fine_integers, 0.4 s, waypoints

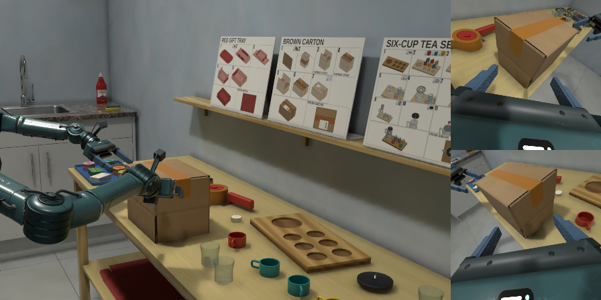R 576 -95 182, 45 78 -44, 86 -51 -2, 110. L 540 300 177, 59 -67 -45, -74 -67 3, 110. Base. Camera 191 -1470 616, 38 90 -21, 92 -39 1
57615,-9539,18194,-19960,-11147,-12269,10955,54016,30004,17739,21557,-9355,13031,11000,0,0,0

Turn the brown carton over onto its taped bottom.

58280,-7982,14066,-16938,-10677,-14146,10955,54821,27824,13743,18524,-9066,15285,11000,0,-10,3
